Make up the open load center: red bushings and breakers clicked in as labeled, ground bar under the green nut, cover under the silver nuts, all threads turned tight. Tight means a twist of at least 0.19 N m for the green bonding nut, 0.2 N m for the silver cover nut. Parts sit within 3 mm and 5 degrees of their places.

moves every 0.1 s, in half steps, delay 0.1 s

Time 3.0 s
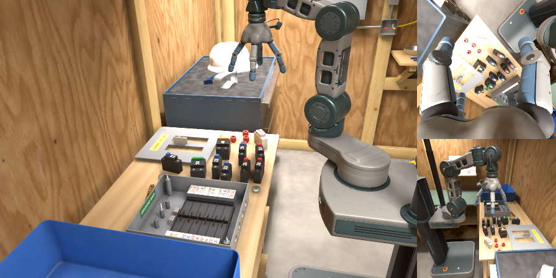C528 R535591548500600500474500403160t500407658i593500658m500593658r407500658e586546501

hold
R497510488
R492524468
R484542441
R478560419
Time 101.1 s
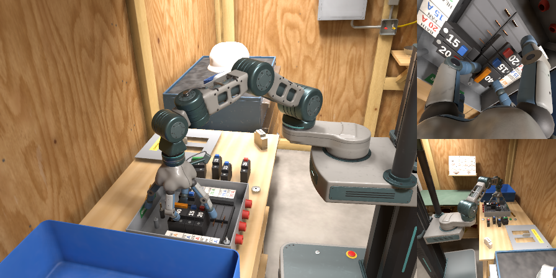C528 R468655438500600500473500404037t500472655i597500656m500528655r403500656e523577482

R500490500
hold
hold
hold
R502496500t500509497m500485494
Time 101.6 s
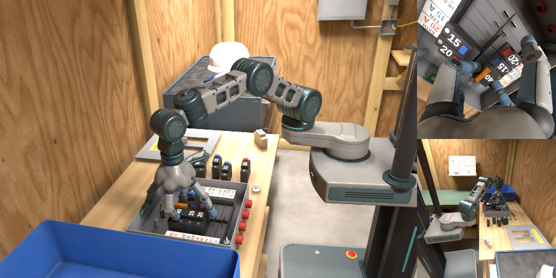C528 R468655438501600500473501404038t500471656i597500656m500528656r403500656e523577481

Rt500501500m500501500
Rt500498500m500502500
R500490502t500496500m500504500
R500470504
R503454514t500498500i503500498r497500498
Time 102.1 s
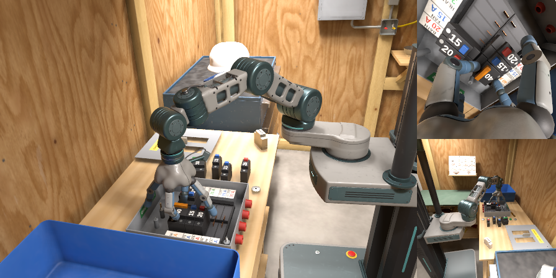C528 R468653438501600500473501404044t500468656i597500656m500532657r403500656e524576482

R507454544500496500500t500498500i515500492m500503500r485500492
R511464577500494500500t500497501i515500491r482500489
R515484605500492500500i515500491m500503501r484500490
R518504621500490498500t500498501i510500493r485500489e532476588
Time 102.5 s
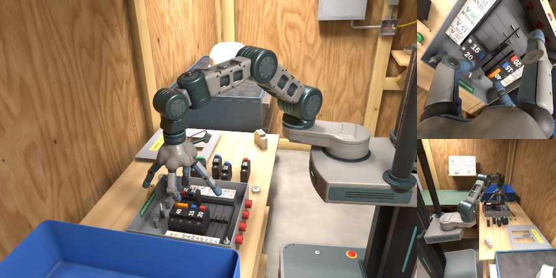C528 R470644449500600500476500403050t500465657i610500649m500535657r390500648e527570489

R519514627500488498500i507500495
R517514629500488500500t500499500i506500495m500501500r492500494
R519514627500490500500i506500495
R519514625500490500500t500499500i505500495
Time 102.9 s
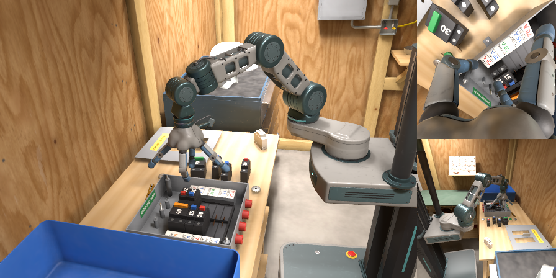C528 R474647477500600500485500401053t500464657i618500643m500536657r377500639e535564507

R518512621500490500500i505500496
R516512611500492498500
R512510583500494498500
R508506556502496500500
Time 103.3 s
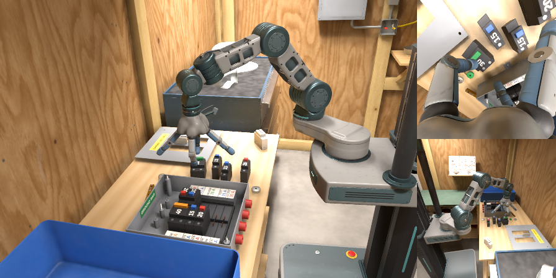C528 R478650502500600499492499400054t500463657i623500639m500536657r376500638e542561522

R504502528502498500500
hold
hold
hold
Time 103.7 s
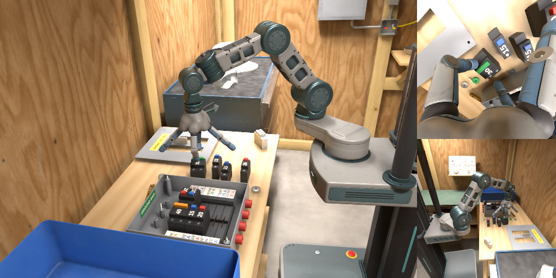C528 R479650507500600500493500400054t500463657i624500638m500536657r376500638e544560526

R500516498
R498534498500498502500
R498540500
R500532500t500505500m500494500e494514500
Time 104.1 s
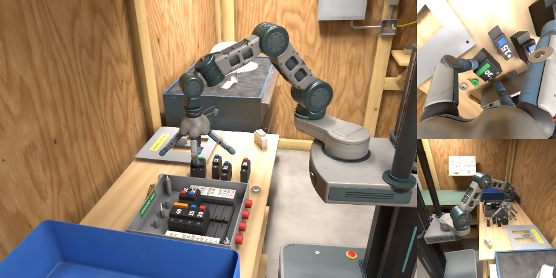C528 R478655507500600500494500400054t500463657i624500638m500536657r376500638e543561525

R500520500t500511500m500488500e494512500
Rt500512500e498506500
Rt500502499m500496499
Rt500506496i498500502m500488494r502500502
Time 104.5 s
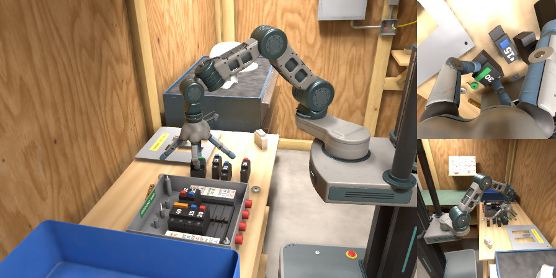C528 R478658507500600500494500400040t500471658i624500638m500530658r376500638e542563525

Rt500514493i495500504m500477488r505500505
Rt500519491i493500506m500472485r507500506
Ri493500506r507500506
Rt500519492i493500505m500472486r507500506
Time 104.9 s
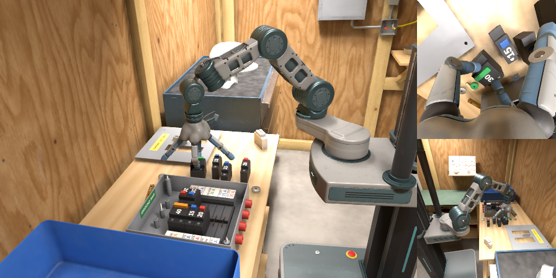C528 R478659507500600500494500400038t500471656i619500643m500528657r381500643e542563525

Rt500518492i493500505r507500505
Ri493500505r506500504
Ri493500505r505500503
Ri493500505r506500504
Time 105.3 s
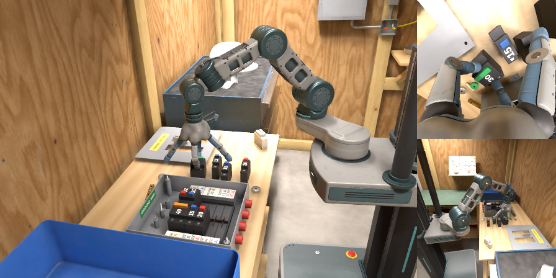C528 R478659507500600500494500400037t500471656i611500649m500528657r389500649e542563525

Ri494500504r507500504
Ri497500502r507500504
R500484500500502500500i500500499
R502460498i501500499r504500502
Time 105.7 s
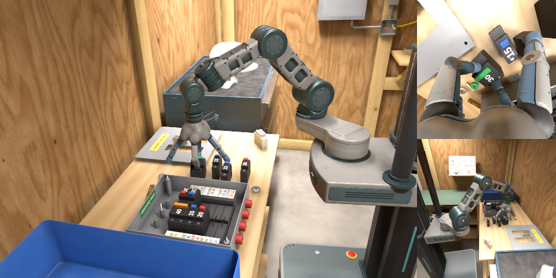C528 R478658507500600500494500400037t500471656i605500653m500528657r396500653e542563525

R501436490500516500500i499500500r504500502
R505420480500538500500i495500502r504500502
R506424470500558500500
R507444459500570500500i495500503r503500501
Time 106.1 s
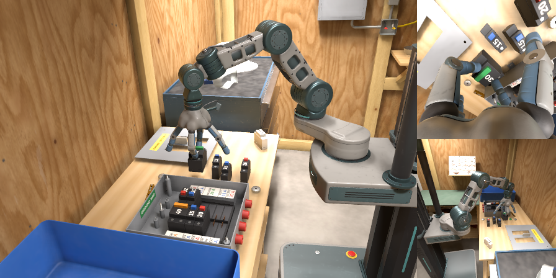C528 R479644504499600500475500403037t500471656i603500653m500528657r400500655e545559525

R505466456500576498500i496500502m500472485
R505480456500580498500
R507488457500580500500
R509490457500580500500
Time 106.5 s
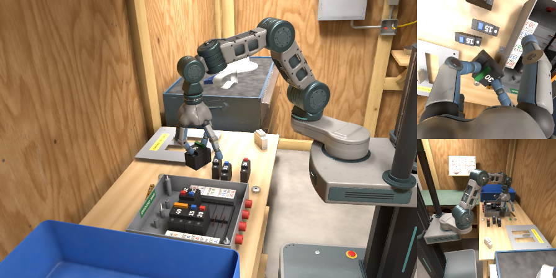C528 R480638494500600500426500433037t500471656i598500656m500528657r403500656e546557521

R509492455500580500500e497504482
R507492455500580500500
R507492457498580500500
R507492455498580500500
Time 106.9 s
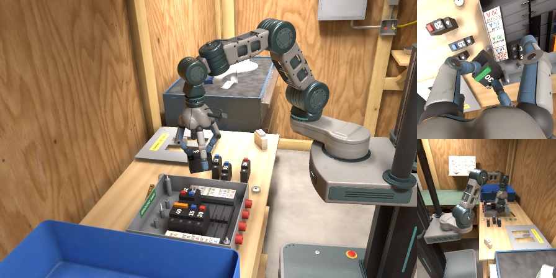C528 R482636485500600501401500487037t500471656i597500656m500528657r403500656e545557516

R507492455500580500500
R507490457500580500500
R507490455498578500500
R507492455498578500500
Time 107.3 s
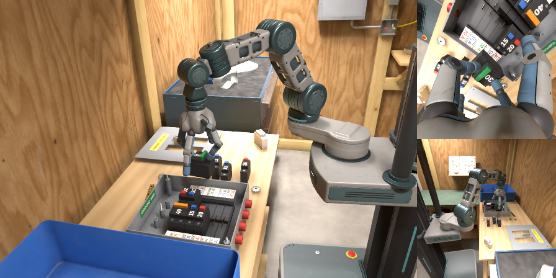C528 R483634475500600501411500545037t500471656i597500656m500528657r403500656e544556512

R507492457500580500500
R507492457500580500500
R507492455500580500500e494504476
R507492455500580500500e494506476
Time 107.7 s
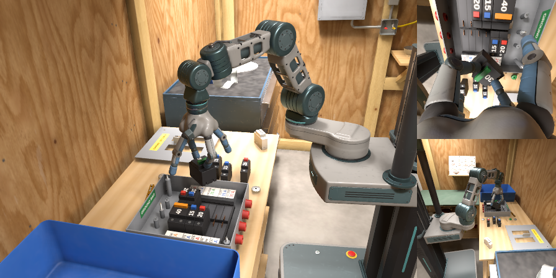C528 R485633465500600500452500588037t500471656i597500656m500528657r403500656e543556506

R507494455500578500500e494506476
R507498457500578500500
R508504465500566500500
R504512476500548502500
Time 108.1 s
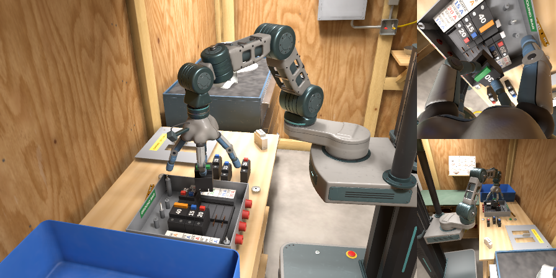C528 R486632456501600500508500600037t500471656i597500656m500528657r403500656e542557501

R503514486500528502500
hold
hold
hold
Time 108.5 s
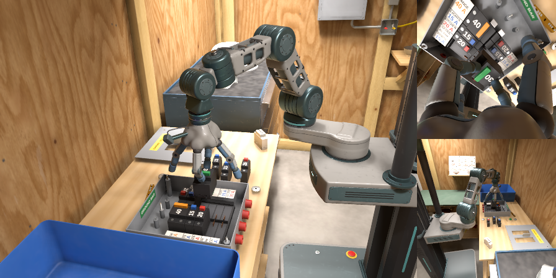C528 R486635453500600501525499597037t500471656i597500656m500528657r403500656e541558498

R498520500498502498500
R498544500
R496560502
R498562502
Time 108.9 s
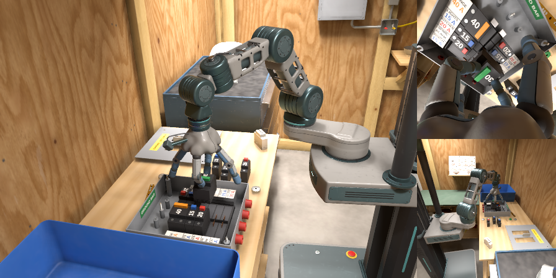C528 R486641453501600500526500596037t500471656i597500656m500528657r403500656e540559498

R498552500
R496540500
R498528500
R500522500
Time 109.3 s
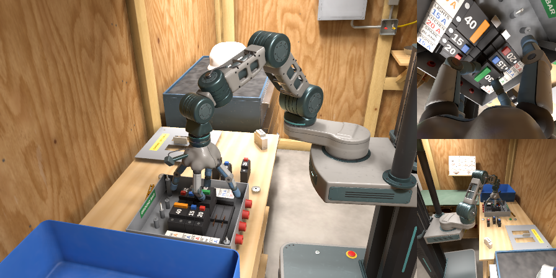C528 R485652453501600500526500596037t500471656i597500656m500528657r403500656e537562497

R500518500
R500516500
R500518500
R500526500
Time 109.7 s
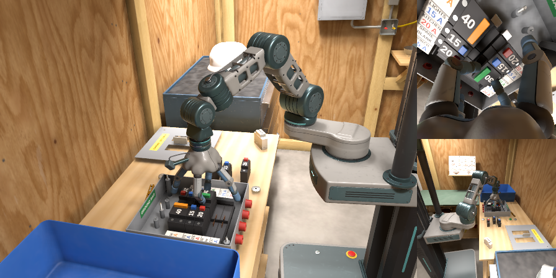C528 R485655453500600499526500596037t500472656i597500656m500528656r403500656e537562496

R500532500
R498536500
R498536500
R498530500
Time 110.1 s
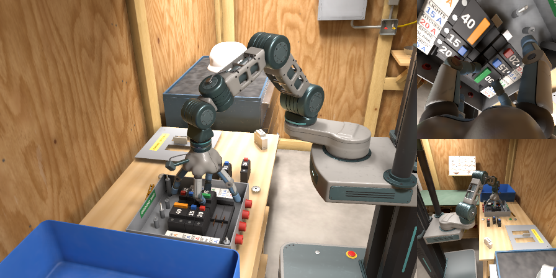C528 R486656453500600499526501596037t500473655i597500656m500529655r403500656e536563496

R498512502e498510504
R498492502
R500488502500500498500
hold
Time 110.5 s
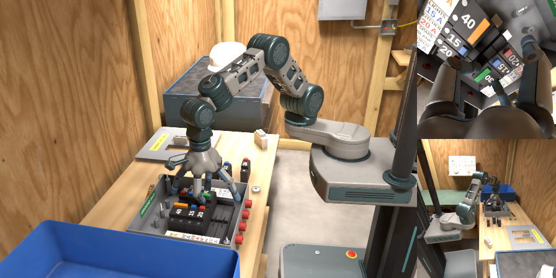C528 R485655453501600500526500596037t500472656i597500656m500529656r403500656e537563496

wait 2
R500496500t500509496m500485494
Rt500500499m500500499
R500494500t500498500m500502500
R500490500t500496500m500504500
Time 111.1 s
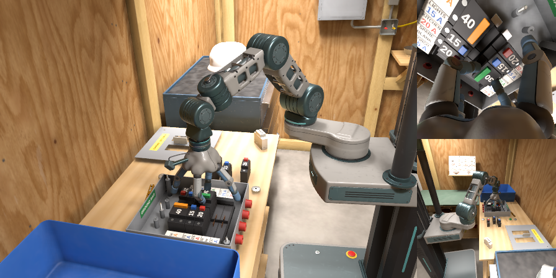C528 R485655454501600500526500596039t500471656i597500656m500529657r403500656e537563496

R500470504t500497500
R501452516500500498500i502500499r498500499
R507454546500498494500t500498501i513500493m500503501r487500493
R512468579499498490500t500497501i518500490r482500490
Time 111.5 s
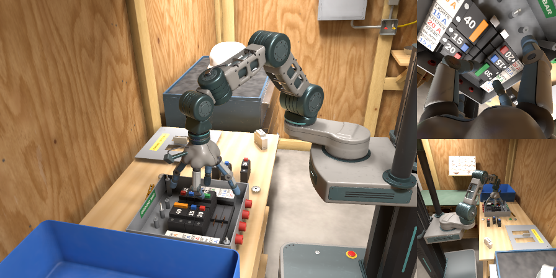C528 R485648455501600499526500597046t500467656i598500656m500533657r403500656e538561498

R514490607497496486500i520500487m500503500
R517510623497496484500t500498501i514500490m500503500r486500490
R517518629497496484500i508500493r490500492
R517518629497496484500t500499500i506500495r492500493e507504570
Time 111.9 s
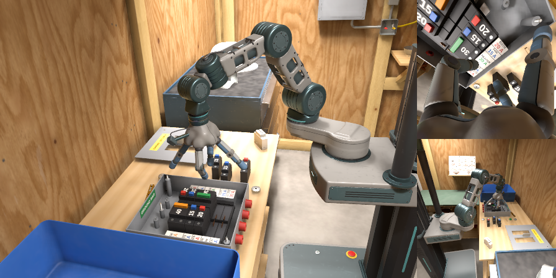C528 R489645476510599498524500597052t500464657i618500644m500536657r385500646e541558512

R519516623497496484500t500499500i504500496r495500495e505510566
R516516613497498486500r497500497
R512512585497498488500
R508508556
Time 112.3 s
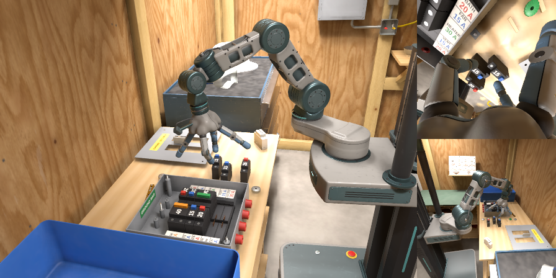C528 R493649502520598495521500598054t500463657i623500639m500537657r377500639e543558526

R504504528500500496500
hold
hold
hold
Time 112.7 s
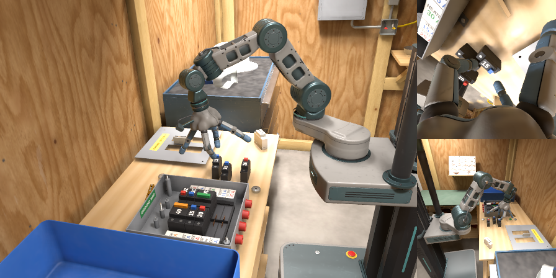C528 R494650510524597494521501598054t500463657i624500638m500537657r376500638e542559529

R500500500
hold
R498502500
hold
hold
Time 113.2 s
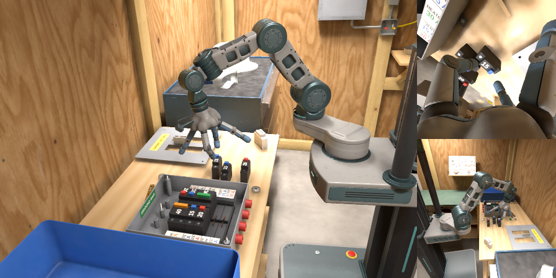C528 R494650510524597495521500598054t500463657i624500638m500537657r376500638e542559529

hold
R504518500502498500500
R506536500
R506540500
R504532500500500502500t500506500m500495500
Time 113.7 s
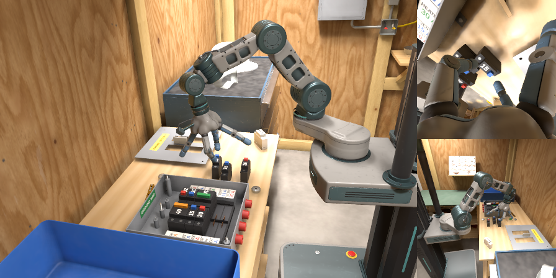C528 R495654510524597496520499598054t500463657i624500638m500537657r376500638e541560529

R502520500t500512500m500489500
Rt500512500m500489500
Rt500501500m500499500
R500502500t500503497i499500501m500493496r502500502
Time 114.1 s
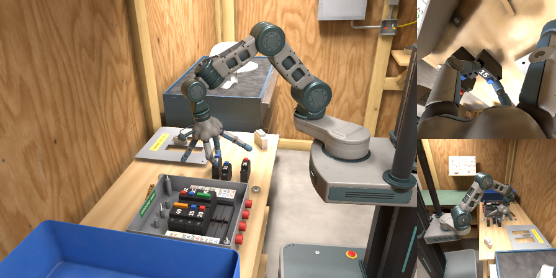C528 R495659510524597496520500598040t500471658i624500638m500531658r376500638e541561528

Rt500510494i496500504m500481491r505500504
Rt500518491i493500506m500472485r507500506
R500494500t500517492i493500506r507500505
R500472500t500517492i493500506m500473486r507500505
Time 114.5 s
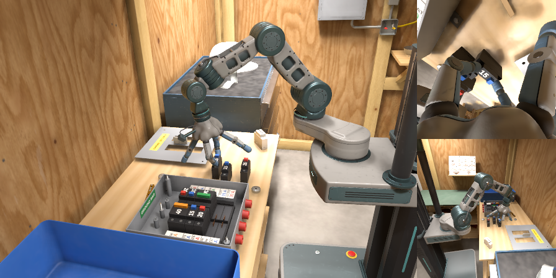C528 R495659510524597496520500598038t500472656i621500641m500529656r380500641e541561528

R500446500i493500505m500473487r507500505
R500424498498496500500i493500505r507500505
R502416494498490502500i494500504r507500505
R501436480494472504500i493500505r507500505
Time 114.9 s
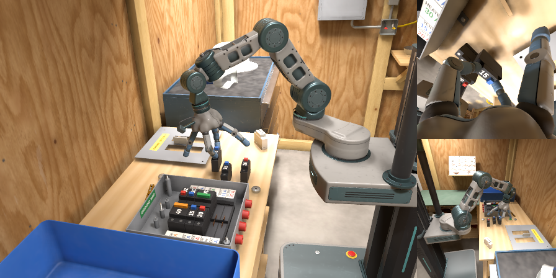C528 R495649510523597495519500598037t500472656i612500648m500529656r388500647e544558529

R501464464491452509500t500517493i493500504r507500504
R503482454491434511500i495500503r508500504e517502489
R503488450489424513500i499500500r508500504
R504492446489420515500i498500501r506500503
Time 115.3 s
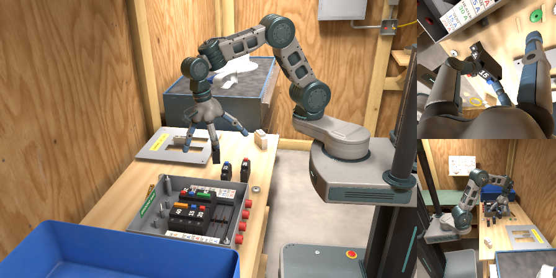C528 R495639503518598497485506599037t500472656i605500653m500529656r396500652e548556527

R502494444491420515500i497500501
R504492446495418512500i496500502
R502490446495418512500
R502490446497418512500i495500502r501500501
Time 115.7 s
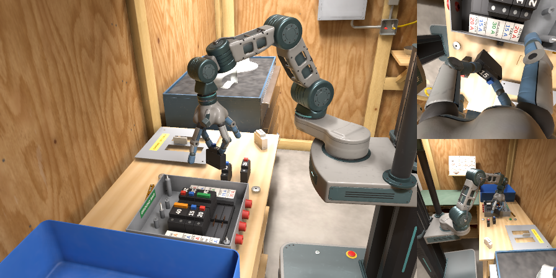C528 R496638491509600499431507572037t500472656i602500654m500529656r402500655e552555523

R504492446499420514500
R504492446501418512500
R502490446503418512500
R502490444507418512500
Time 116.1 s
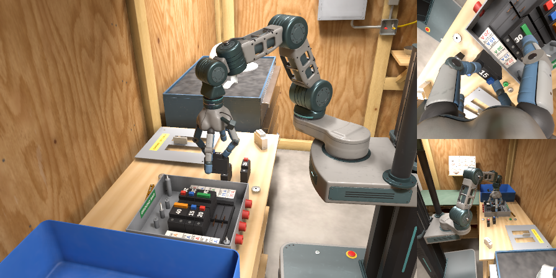C528 R496636479500600501402500519037t500472656i597500656m500529656r402500656e555554518

R504492444509418511500
R504492444509418511500
R502492446511418509500
R502492446515420509500e501508462
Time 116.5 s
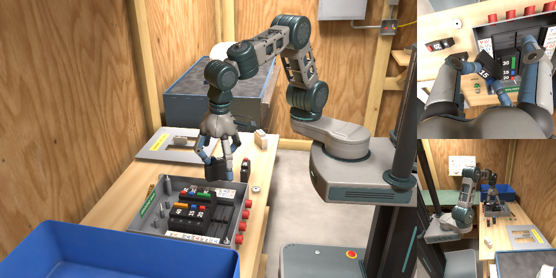C528 R496634467490599503409492458037t500472656i597500656m500529656r403500656e556553511

R502492446515420509500
R504492450517422509500
R503496454517430509500
R504512466512450505500
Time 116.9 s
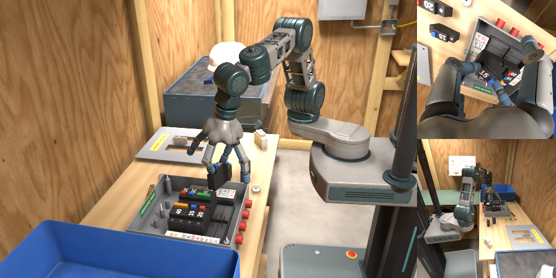C528 R496632456481598505450495414037t500472656i597500656m500529656r403500656e556554503

R503520480508472503500
R501516492504488502500
hold
hold
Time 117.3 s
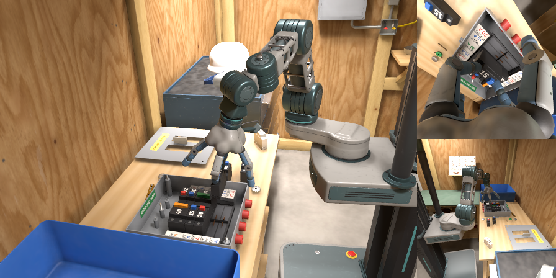C528 R496635451477597507473500404037t500472656i597500656m500529656r403500656e555555499

hold
hold
R498520502498500500500
R494542502
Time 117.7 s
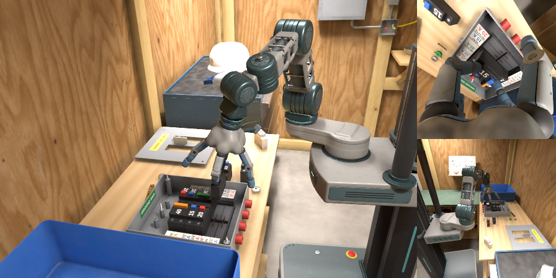C528 R496635451477597507473500404037t500472656i597500656m500529656r403500656e555555499

R496558502
R498564500
R498554500
R496538500
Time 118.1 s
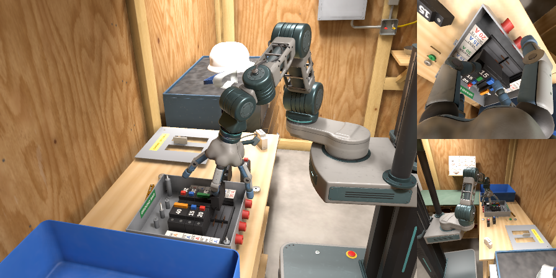C528 R496647451477597506473500404037t500472656i597500656m500529656r403500656e553557498

R496528500t500516493m500472486
R498522500
R500518502
R500514500
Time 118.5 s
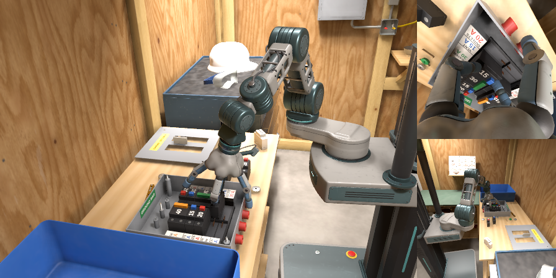C528 R495654451477597506473500404037t500472656i597500656m500529656r403500656e551559496

R502518500
R500524500
R500530500500498498500t500517493m500473487
R502532500
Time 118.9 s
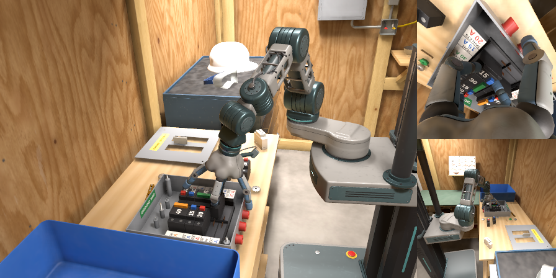C528 R495655451476597506473499404037t500472655i597500656m500529656r403500656e551559495

R502534500
R502530500
R502514500
R502498500
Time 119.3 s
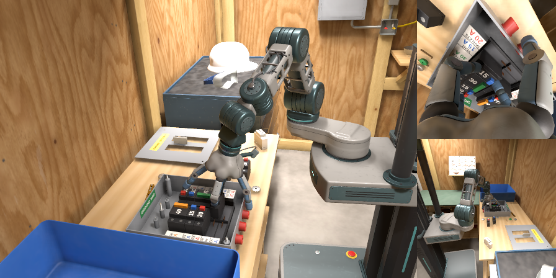C528 R495655451476597505473499404037t500472655i597500656m500529656r403500656e551559495

R502494500
R502494500
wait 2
R502498500t500509496m500486494
Rt500501500m500501500
R502496500t500498500m500502500
